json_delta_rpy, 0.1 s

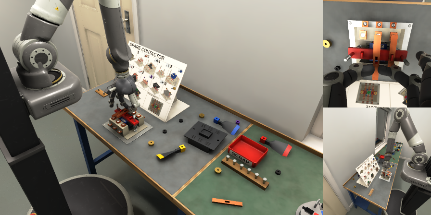R 363 -55 99, 1 -5 -100, -6 100 -6, 6, tips 0 -18 159, 30 95 176, 0 11 161, -30 96 176. Base. Camera -154 -890 831, 52 60 -60, 75 -66 -1

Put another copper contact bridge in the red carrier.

{"arm": {"grip": 0.00}}
